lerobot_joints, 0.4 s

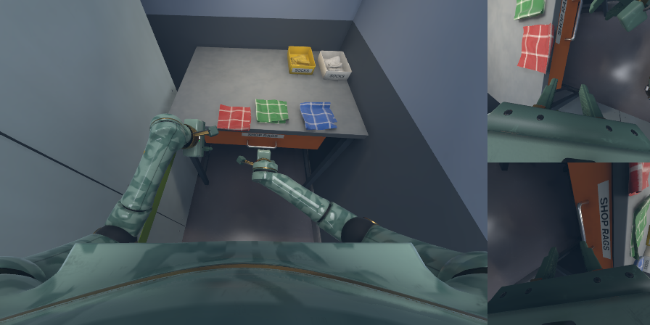R joints 24 12 -54 89 6 -80 -3, 500 -77 748, 68 -5 -73, 72 -7 69, 43. L joints 20 14 -22 115 52 -103 -36, 497 127 880, 51 -28 -82, -84 7 -54, 43. Torso joints 339. Base. Head 0 60. Camera 133 0 1358, 50 0 -87, 0 -100 0
{"right_j1.pos": 24.1, "right_j2.pos": 12.4, "right_j3.pos": -53.8, "right_j4.pos": 89.3, "right_j5.pos": 5.6, "right_j6.pos": -79.8, "right_j7.pos": -2.6, "right_grip.pos": 39, "left_j1.pos": 20.3, "left_j2.pos": 14.3, "left_j3.pos": -22.3, "left_j4.pos": 114.8, "left_j5.pos": 52.1, "left_j6.pos": -102.9, "left_j7.pos": -36.5, "left_grip.pos": 39, "t1.pos": 338.7, "forward.pos": 0.0, "left.pos": 0.0, "turn_left.pos": 0.0, "pan.pos": -0.1, "tilt.pos": 60.0}

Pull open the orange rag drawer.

{"right_j1.pos": 29.1, "right_j2.pos": 14.3, "right_j3.pos": -55.9, "right_j4.pos": 78.2, "right_j5.pos": -2.8, "right_j6.pos": -66.1, "right_j7.pos": -1.0, "right_grip.pos": 39, "left_j1.pos": 26.0, "left_j2.pos": 12.7, "left_j3.pos": -23.4, "left_j4.pos": 107.3, "left_j5.pos": 48.0, "left_j6.pos": -98.3, "left_j7.pos": -38.4, "left_grip.pos": 39, "t1.pos": 338.7, "forward.pos": 0.0, "left.pos": 0.0, "turn_left.pos": 0.0, "pan.pos": -0.2, "tilt.pos": 60.0}
